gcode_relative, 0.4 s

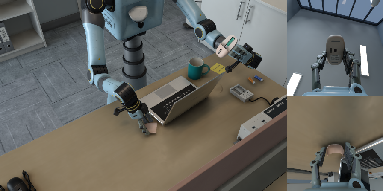R 594 -302 17, 24 31 -92, -76 65 2, 57. L 644 81 325, -8 -78 63, 98 -17 -8, 49. Camera 1274 -764 1022, -60 39 -70, 56 82 -2

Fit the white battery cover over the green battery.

T1 G91 G1 X0.3 Y-0.4 Z-0.1 A0.0 B0.0 C0.0 S49.6
T2 G91 G1 X0.0 Y0.0 Z0.0 A0.0 B0.0 C0.0 S44.1
